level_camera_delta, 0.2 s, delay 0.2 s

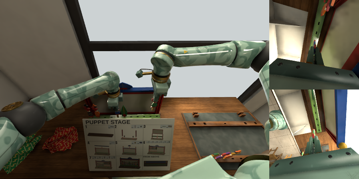R 102 381 335, 0 100 0, -3 0 100, 4. L -106 495 359, 0 100 0, -2 0 100, 4. Base. Camera 689, 0 69 72, 100 0 0

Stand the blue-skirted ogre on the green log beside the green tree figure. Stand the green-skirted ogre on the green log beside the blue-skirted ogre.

R500500500500500500496 L500507502500499500496 B500500500
